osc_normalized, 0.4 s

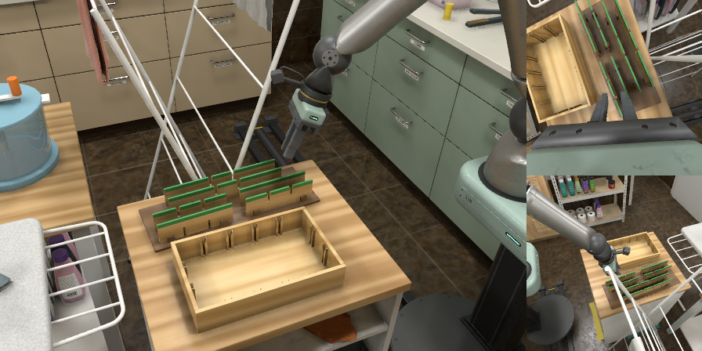R 519 -201 154, 39 -1 -92, -26 -96 -10, 22. Camera 916 617 787, -30 -73 -61, -93 38 0

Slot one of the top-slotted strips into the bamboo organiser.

[0.142, 0.059, -0.099, -0.139, -0.036, 0.382, 0.59]
